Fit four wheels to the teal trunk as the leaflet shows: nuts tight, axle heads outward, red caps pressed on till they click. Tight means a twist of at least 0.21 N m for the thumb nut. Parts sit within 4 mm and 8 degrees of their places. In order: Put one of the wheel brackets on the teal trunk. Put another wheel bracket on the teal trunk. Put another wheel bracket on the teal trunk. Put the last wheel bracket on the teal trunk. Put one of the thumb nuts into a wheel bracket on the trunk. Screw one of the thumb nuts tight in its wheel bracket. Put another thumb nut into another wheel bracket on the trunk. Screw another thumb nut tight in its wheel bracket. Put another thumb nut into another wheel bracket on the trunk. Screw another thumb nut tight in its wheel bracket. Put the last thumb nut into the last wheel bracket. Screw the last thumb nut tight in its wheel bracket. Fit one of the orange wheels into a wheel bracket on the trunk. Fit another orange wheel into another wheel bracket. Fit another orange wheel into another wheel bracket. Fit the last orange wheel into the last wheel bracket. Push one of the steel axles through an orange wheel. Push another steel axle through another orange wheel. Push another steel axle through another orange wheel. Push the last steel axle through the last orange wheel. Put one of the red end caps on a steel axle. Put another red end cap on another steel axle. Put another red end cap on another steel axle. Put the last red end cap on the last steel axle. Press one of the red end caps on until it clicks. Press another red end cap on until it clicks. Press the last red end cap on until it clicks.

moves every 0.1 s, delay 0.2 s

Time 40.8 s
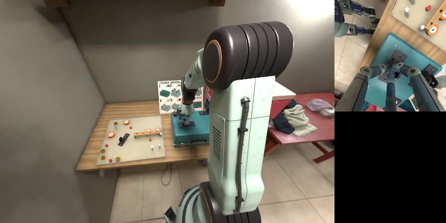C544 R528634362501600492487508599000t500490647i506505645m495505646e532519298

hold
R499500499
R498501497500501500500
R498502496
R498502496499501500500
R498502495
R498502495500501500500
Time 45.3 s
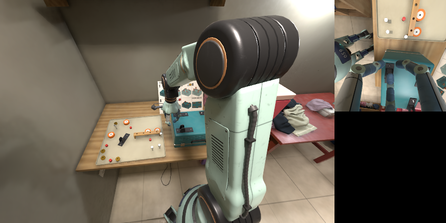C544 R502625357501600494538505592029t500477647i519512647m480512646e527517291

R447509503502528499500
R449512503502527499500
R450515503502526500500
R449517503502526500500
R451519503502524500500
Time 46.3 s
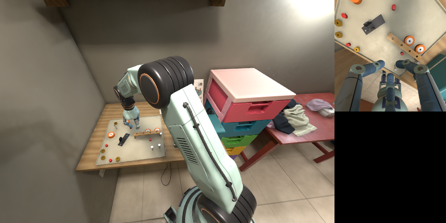C544 R449639360501600498598499522029t500477647i519512647m480512646e499534306

R457532503502519500500
R459534503501517501500
R462534502501515501500
R465534502501513501500
R473530502501509501500
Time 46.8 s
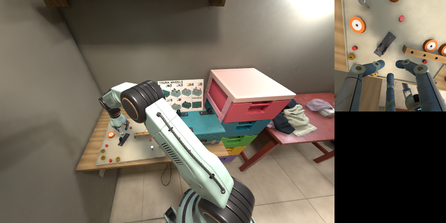C544 R424655361501600499599499485029t500477647i519512647m480512646e483553312

R486524502501505501500
R496516501
hold
hold
R500500501
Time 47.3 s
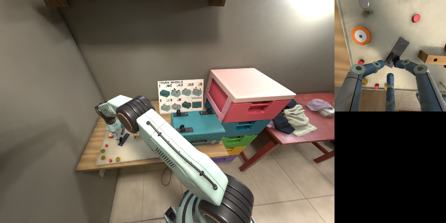C544 R413670362501600500595500470029t500477647i519512647m480512646e474569314

hold
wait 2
R500509500
R500517500
R500518501
R500515501
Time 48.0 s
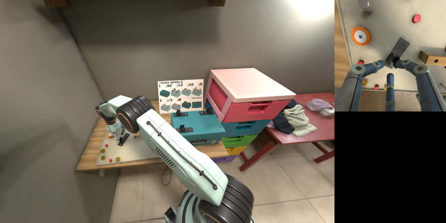C544 R413671362500600500596500470029t500477647i519512647m480512646e474570314

R500514500
R500512500500501500500
R500507500
R500502500
hold
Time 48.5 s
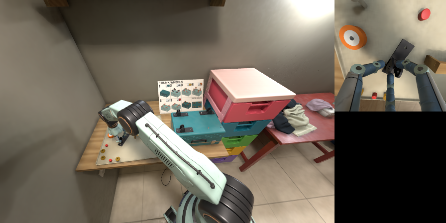C544 R413679362500600500595500470029t500477647i519512647m480512646e472575315

hold
Rt500506500i496497500m504498500
hold
Rt500506500i496497500m504498500
Rt500506500i495497500m504497500
Rt500506500i495497500m504497500
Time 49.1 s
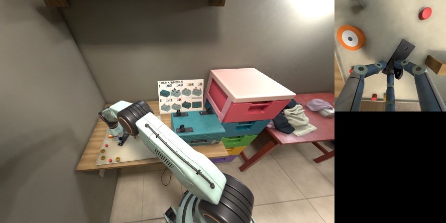C544 R413680362500600500595500470022t500482647i516510647m483510646e472576315

Rt500506500i495497500m504497500
Rt500506500i495497500m504498500
Rt500502499i499499499m504498500
Rt500502499i498498499m501499500
Rt500508496i491494495m507495496
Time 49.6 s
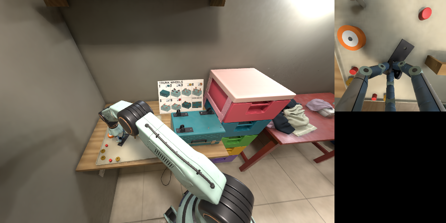C544 R413680362500600500595500470010t500489648i511507648m488507647e472576315

Rt500513493i484490490m513491491
Rt500517491i481488487m517489488
R500498500t500516491i486489490m513490490
R500489500i486489489m514490490
R502479500500499500500
R510473500500498500500i486488490
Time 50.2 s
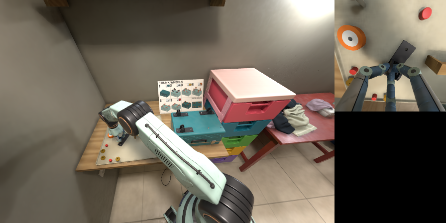C544 R413680362500600500595500470002t500490646i505506645m493506644e473575315

R520469501499496500500
R530466501499493500500
R537466501499492500500
R542465501499490500500
R544467501499489499500
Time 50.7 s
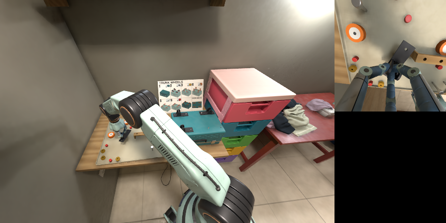C544 R419667362500600500597500474001t500490646i505506645m493506644e479560314

R546469502499488499500
R546472502499487499500
R547473502499487499500
R549474502499487500500
R550476502499486500500
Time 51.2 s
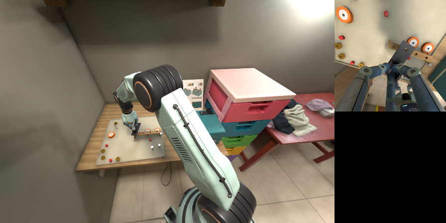C544 R443649363499600499600500495001t500490646i505506645m493506644e496540310

R550478501499486499500
R550480502499485499500
R551481502499485500500
R551483502499485500500i488487489
R553484502499485499500
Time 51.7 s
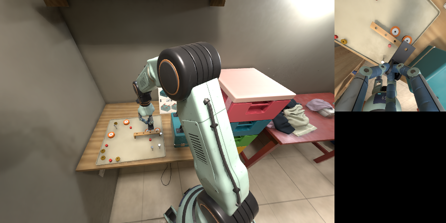C544 R473635364500600498597501524001t500490646i505506645m493506644e512526303

R553486502499485499500
R553487502498485500500
R554488502498485500500
R554490502499484500500
R553491502499484500500
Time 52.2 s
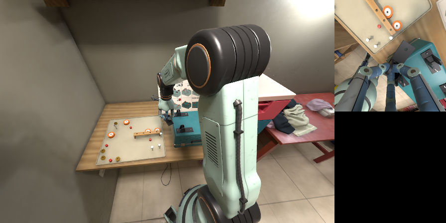C544 R499627365500600497588502548001t500490646i505506645m493506644e525519297

R554493502499484500500
R554495502499483500500
R554496502499483500500
R555498502499482500500
R554500503499481500500
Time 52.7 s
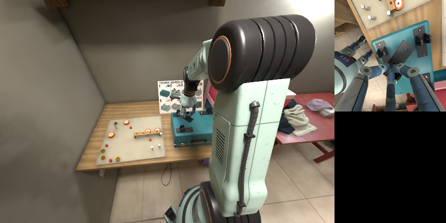C544 R528622366499600495569504572001t500490646i505506645m493506644e533517294

R555502503499480500500
R555504502499479500500
R554508502499478501500
R553511502499476501500
R549516502499476501500
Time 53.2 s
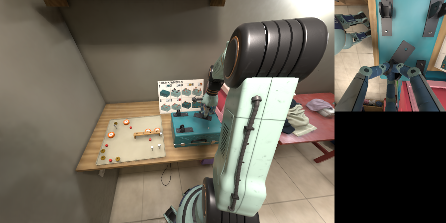C544 R561622367500600493535507593001t500490646i505506645m493506644e542518298

R541519502500478501500
R526520502500485500500
R511518501500493500500
R502512500
hold
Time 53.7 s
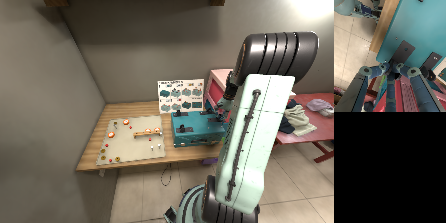C544 R585631368500600491496509600001t500490646i505506645m493506644e551523307

R500500500i489486490
hold
hold
hold
hold
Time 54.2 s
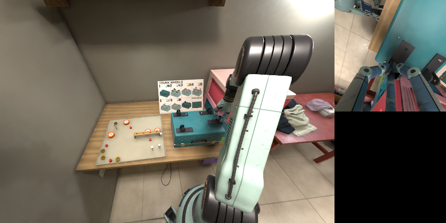C544 R586634368500600491494509599001t500490646i505506645m493506644e553524308

R499501499
R499502497
R498502496500499501500
R498502495500498501500
R499503495
R499503496500499501500
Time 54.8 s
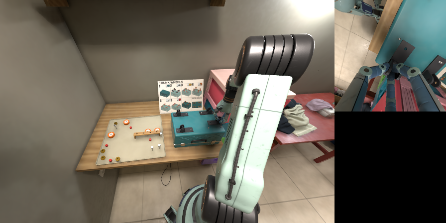C544 R585634367500600491493509599001t500490646i505506645m493506644e552524308

R498502496500499501500
R498502495500499501500
R498502495500498501500
R499502495500498501500
R499503496500499501500
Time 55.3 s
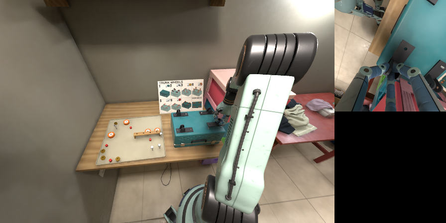C544 R584636364498600491491508599001t500490646i505506645m493506644e552523307

R498503496500499501500
R498504497500499501500
R499505498
R500505499
R500505499
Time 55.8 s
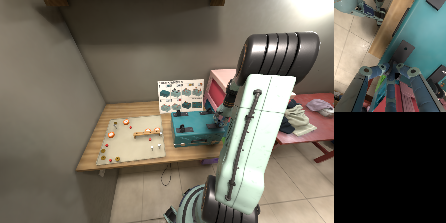C544 R583637362497600491488508599001t500490646i505506645m493506644e552523306

R500506500
R500506500i486489489
R500505500
R500505500
R501505500
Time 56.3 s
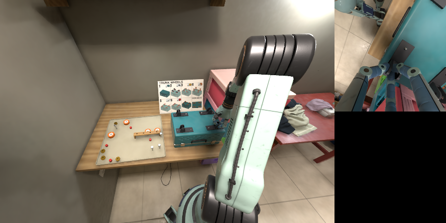C544 R583640362497600491488508599001t500490647i505505645m494506644e553524308

hold
R500501500
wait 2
Rt500508496i493494495m507495496
Rt500501500i499500500m501500500
Rt500498500i502501500m498501500
Rt500496500i503502500m496502500
Rt500489499i510504500m490505500
R500501500t500484499i514506501m489505501
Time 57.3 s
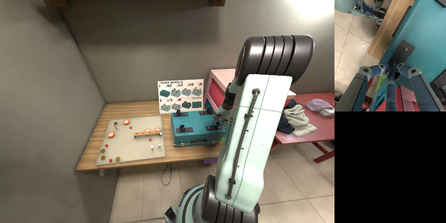C544 R583642362497600491488508599005t500488647i506507645m492507645e553524308

Rt500489500i513505502m490504502
Rt500495500m493502501
Ri504501501m496501501
Rt500501500
R500494500
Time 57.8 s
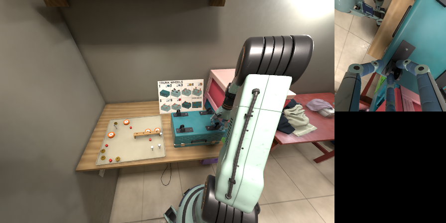C544 R583642362497600491488508599033t500474646i520513647m480512646e553525308

R499484500
R493474498500498500500
R484465497500496501500
R474461495500494501500
R466463493500492501500
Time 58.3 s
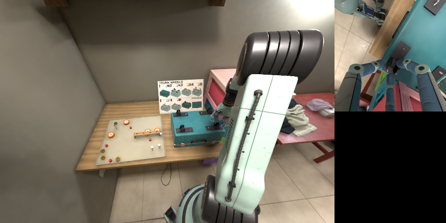C544 R581634361497600492486508599033t500475646i521513647m479512646e551522305

R460467492500489501500
R456471491501485502500
R454477491501481502500
R451482490501476502500
R449486490501472503500
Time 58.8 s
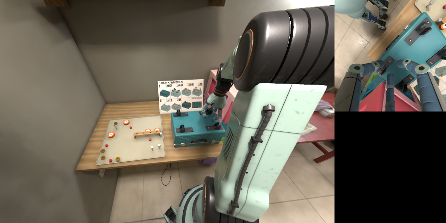C544 R560615357497600493465506593033t500475646i521513647m479512646e540515289

R448490489501469503500
R447494489501467503500
R447497489501465503500
R448501489501465503500
R447504489501464503500
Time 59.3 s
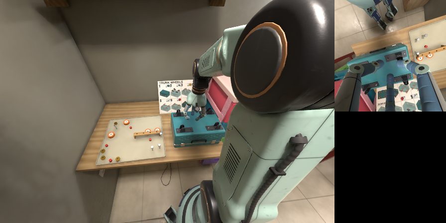C544 R532609351498600494420503560033t500475646i521513647m479512646e535512276

R447507490501464503500
R447509490501464503500
R447512490501464503500
R448515489501464503500
R450517490501465503500
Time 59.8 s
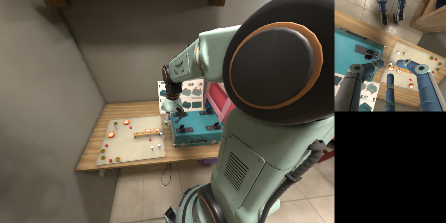C544 R503612344499600495400499495033t500475646i521513647m479512646e532512275

R450519490501466502500
R450522490501468502500
R452524491501469502500
R453525491501470502500
R454527490501472502500
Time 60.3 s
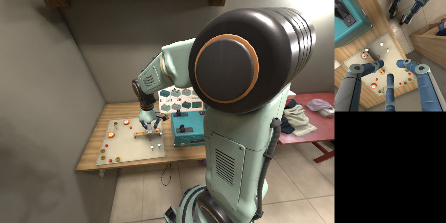C544 R475622339500600496423498436033t500475646i521513647m479512646e524515282

R454530491501473502500
R456532491501475501500
R457534491501476501500
R458536492500478501500
R460538492500480501500
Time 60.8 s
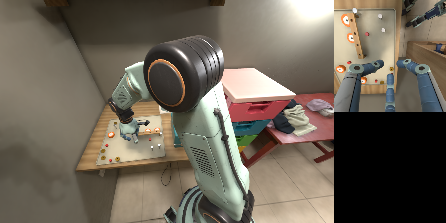C544 R451638333501600498464499407033t500475646i521513647m479512646e507522291

R462539492501481501500
R464540492501482501500
R464542493501484501500
R467542494500486501500
R471540494500488501500
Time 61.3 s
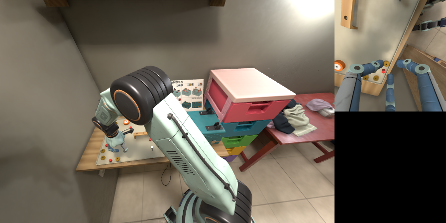C544 R430658329501600499501499400033t500475646i521513647m479512646e488537297

R479535496501492501500
R488528498501496501500
R495519499500498501500
hold
hold
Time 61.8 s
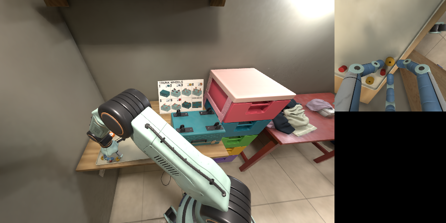C544 R418676326501600500517500401033t500475646i521513647m479512646e474553299

hold
hold
hold
R500506500
R500512500500500501500
R500513500
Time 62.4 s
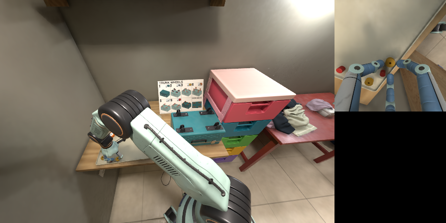C544 R418677326501600500517500401033t500475646i521513647m479512646e473554299

R500511500
R500510500
R500509500
R500505500
R500502500
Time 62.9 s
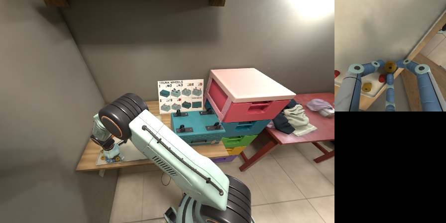C544 R418683326500600500517500401033t500475646i521513647m479512646e471558301

hold
Rm499502501
Rt500505500i496497500m503499501
Rm504499501
Ri495497500m504498500
Rt500505500i495497500m505498500
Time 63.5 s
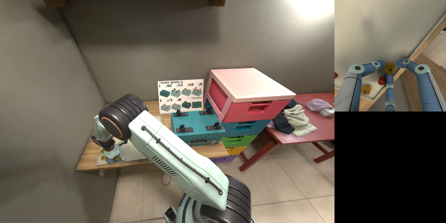C544 R418685326500600500517500401032t500476646i521512647m479511646e471559301

Rt500505500i495497500m501500500
Rt500502499i496498498m505498498
Rt500506496i490495494m511494494
Rt500508495i488493493m514492493
R500498500m512493494
R500489500
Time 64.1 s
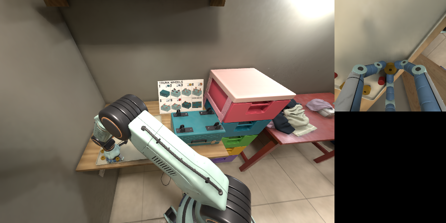C544 R418685326500600500517500401022t500481646i516509646m483509646e471559301

R502479501500501500500m512495494
R512471507500502500500
R522466513500503500500
R528463516500503500500
R531463518500504499500t500509496i487493493m513494494
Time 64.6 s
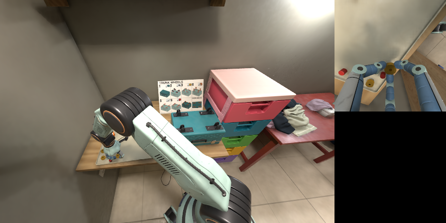C544 R421675329499600500515500401021t500481646i516509646m483509646e475553300

R534464520500505499500t500510496i485492492m514493493
R536465521500505499500t500512495i483491491m516492492
R537467521500505499500
R537470522500505499500
R539472523500505499500t500511495
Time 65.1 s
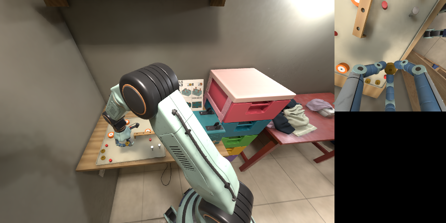C544 R440655339499600500506500400021t500482646i516509646m483509646e491537300

R540473523500505500500
R542475524499506500500
R542478525500506499500
R542480525500506499500
R543481525500506499500
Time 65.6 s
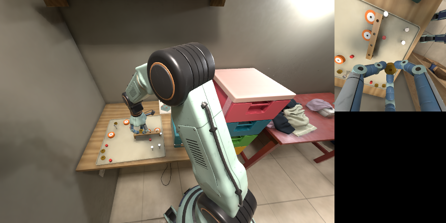C544 R462640352499600500496500400021t500482646i516509646m483509646e507527299

R544483525500506499500t500509496i486492492m513493493
R544486526500506499500t500510495i484491491m515492492
R544488526500506499500t500511495i483491491m516492492
R545489527500506499500
R546491527501506499500
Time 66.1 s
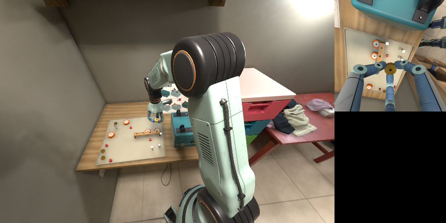C544 R484631365499600500486500401021t500482646i516509646m483509646e518523300

R546494526501505499500t500510496i485492492m514493493
R546496526500505500500t500511495i484491491m516492492
R546499527500504500500t500509496i486492492m514494493
R546502527500503499500t500511495i484491491m515493492
R545506527501503499500m516492492
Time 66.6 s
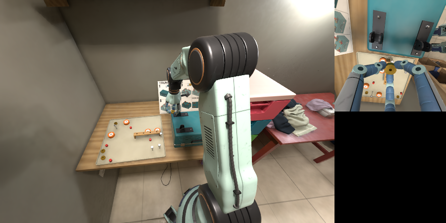C544 R512627381499600500474500403021t500482646i516509646m483509646e526523305

R542511525
R537515521
R522517513
R508517505
R501510501t500509496i486492493m513494494
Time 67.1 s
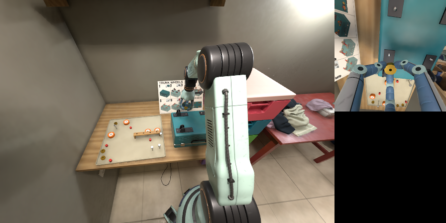C544 R533631394500600500471500404021t500482646i516509646m483509646e534530316

Rt500507497i488494494m511496495
hold
R500500500
Rm511495495
hold
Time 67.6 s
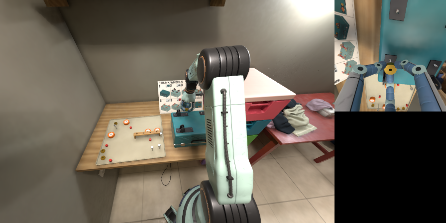C544 R535636395500600501471501404021t500481646i516509646m483509646e534532319

hold
R500501500
R500503500
R500505500
R500506500
R500506500
R500505500
R500505500
